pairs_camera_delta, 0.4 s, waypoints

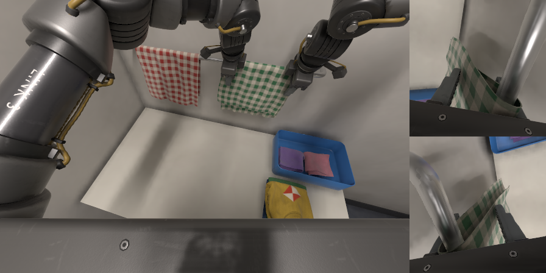R 312 -189 558, 11 17 98, -25 96 -14, 54. L 100 -239 592, 11 17 98, 25 -96 14, 54. Base. Head 0 56. Camera 759, 0 -56 -83

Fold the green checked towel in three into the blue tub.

R: position x=+1 y=+0 z=+4 rotation rx=+0.2 ry=+0.1 rz=+0.0 grip=-8 | L: position x=+0 y=+0 z=+0 rotation rx=+0.2 ry=+0.0 rz=+0.0 grip=-8 | base forward=+0 left=+0 turn_left=+0.0
